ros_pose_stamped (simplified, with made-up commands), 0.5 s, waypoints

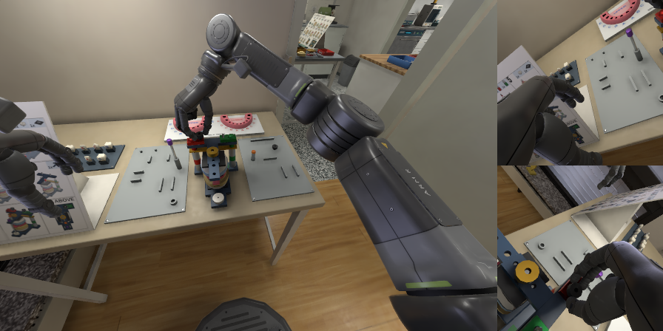R 566 33 980, 0 0 -100, -34 94 0, 17, tips 15 30 124, 24 63 125, 7 61 126, -10 40 66, -21 39 60. L 394 249 1012, 1 0 -100, -99 -17 -1, 74, tips 15 -2 124, 24 -91 126, 7 -92 125, -10 -40 66, -21 -39 59. Base. Camera 172 -15 1249, 67 -17 -72, -20 -98 4
right_pose: {position: {x: 0.5657, y: 0.0330, z: 0.9797}, orientation: {x: 0.171, y: -0.985, z: -0.001, w: 0.001}}
right_gripper: {position: 0.0172}
right_thumb: {thumb_x: 0.0152, thumb_y: 0.0297, thumb_z: 0.1245}
right_index: {index_x: 0.0240, index_y: 0.0628, index_z: 0.1253}
right_middle: {middle_x: 0.0066, middle_y: 0.0611, middle_z: 0.1256}
right_ring: {ring_x: -0.0096, ring_y: 0.0401, ring_z: 0.0656}
right_little: {little_x: -0.0212, little_y: 0.0391, little_z: 0.0600}
left_pose: {position: {x: 0.3940, y: 0.2493, z: 1.0124}, orientation: {x: -0.765, y: 0.644, z: -0.002, w: 0.002}}
left_gripper: {position: 0.0744}
left_thumb: {thumb_x: 0.0152, thumb_y: -0.0020, thumb_z: 0.1245}
left_index: {index_x: 0.0239, index_y: -0.0913, index_z: 0.1256}
left_middle: {middle_x: 0.0067, middle_y: -0.0916, middle_z: 0.1254}
left_ring: {ring_x: -0.0096, ring_y: -0.0400, ring_z: 0.0661}
left_little: {little_x: -0.0212, little_y: -0.0391, little_z: 0.0592}
base: {forward: 0.0000, left: 0.0000, turn_left: 0.000}

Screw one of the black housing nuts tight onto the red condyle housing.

right_pose: {position: {x: 0.5646, y: 0.0316, z: 0.9792}, orientation: {x: -0.281, y: -0.960, z: 0.003, w: -0.001}}
right_gripper: {position: 0.0000}
right_thumb: {thumb_x: 0.0166, thumb_y: 0.0423, thumb_z: 0.1209}
right_index: {index_x: 0.0227, index_y: 0.0568, index_z: 0.1234}
right_middle: {middle_x: 0.0056, middle_y: 0.0562, middle_z: 0.1227}
right_ring: {ring_x: -0.0095, ring_y: 0.0400, ring_z: 0.0605}
right_little: {little_x: -0.0202, little_y: 0.0401, little_z: 0.0546}
left_pose: {position: {x: 0.3936, y: 0.2481, z: 1.0128}, orientation: {x: -0.765, y: 0.644, z: -0.002, w: 0.003}}
left_gripper: {position: 0.0747}
left_thumb: {thumb_x: 0.0152, thumb_y: -0.0016, thumb_z: 0.1245}
left_index: {index_x: 0.0239, index_y: -0.0914, index_z: 0.1255}
left_middle: {middle_x: 0.0067, middle_y: -0.0918, middle_z: 0.1254}
left_ring: {ring_x: -0.0097, ring_y: -0.0400, ring_z: 0.0662}
left_little: {little_x: -0.0210, little_y: -0.0391, little_z: 0.0592}
base: {forward: 0.0001, left: -0.0001, turn_left: 0.000}
